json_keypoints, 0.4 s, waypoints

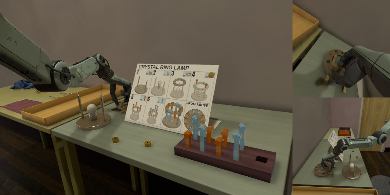R 699 451 48, 0 0 -100, 100 1 0, 39, tips 20 28 148, 30 86 149, 8 86 149, -13 48 79. Base. Camera 155 -530 397, 56 77 -29, 79 -61 -9
{"arm": {"points": [699.3, 451.4, 167.9, 669.5, 450.5, 47.9, 728.7, 451.3, 47.8], "thumb": [19.5, 27.8, 148.1], "index": [30.4, 85.9, 149.3], "middle": [8.0, 86.4, 149.0], "ring": [-13.2, 48.3, 78.8]}, "base": [0.0, 0.0, 0.000]}

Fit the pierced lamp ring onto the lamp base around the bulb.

{"arm": {"points": [699.0, 451.5, 167.1, 667.4, 450.7, 47.1, 730.4, 451.5, 47.1], "thumb": [19.7, 25.0, 148.8], "index": [30.4, 87.9, 150.5], "middle": [8.0, 87.7, 150.2], "ring": [-13.4, 48.3, 79.6]}, "base": [23.2, 0.0, 0.000]}
